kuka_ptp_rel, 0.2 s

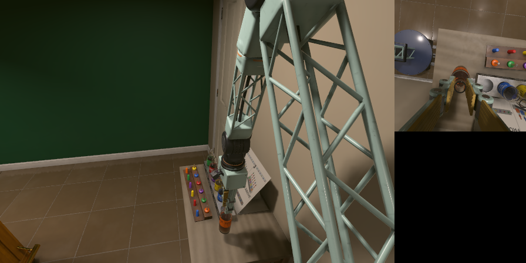R joints 3 37 132 2 13 85, 582 -27 244, -3 1 -100, 100 0 -3, 26. Torso joints 314. Base. Camera 69 195 967, 84 -14 -52, -16 -99 0

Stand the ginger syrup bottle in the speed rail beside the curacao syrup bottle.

PTP_REL {A1 1.28, A2 1.40, A3 -5.06, A4 -0.11, A5 3.65, A6 -1.17}
GRIP(0.2)
